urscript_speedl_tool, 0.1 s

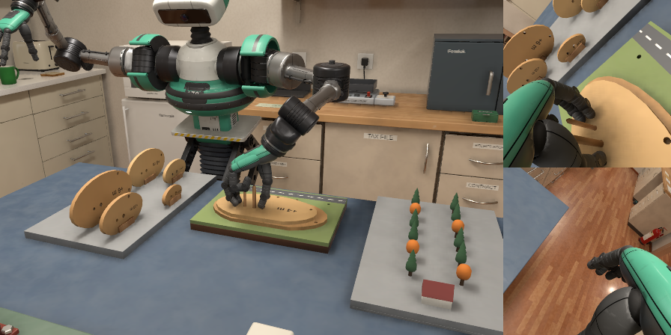R -660 129 1258, -1 100 0, -36 0 -93, 96, tips 15 -12 123, 21 106 124, 4 106 125, -13 107 122, -28 104 102. L -12 397 862, -4 99 -11, 93 0 -36, 41, tips 15 -19 125, 23 -75 125, 6 -75 126, -10 -40 66, -21 -39 60. Base. Camera 453, -1 35 94, 100 2 0

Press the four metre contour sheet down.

speedl(in_tool([0.000, 0.000, 0.000, 0.00, 0.00, 0.00]), a=5) # right
rq_move(0) # right
set_thumb([0.000, 0.000, 0.000]) # right
set_index([0.000, 0.000, 0.000]) # right
set_middle([0.000, 0.000, 0.000]) # right
set_ring([0.000, 0.000, 0.000]) # right
set_little([0.000, 0.000, 0.000]) # right
speedl(in_tool([-0.016, 0.000, -0.089, 0.00, 0.00, 0.00]), a=5) # left
rq_move(144) # left
set_thumb([0.000, 0.000, 0.000]) # left
set_index([0.000, 0.000, 0.000]) # left
set_middle([0.000, 0.000, 0.000]) # left
set_ring([0.000, 0.000, 0.000]) # left
set_little([0.000, 0.000, 0.000]) # left
set_base([0.000, 0.000, 0.00])
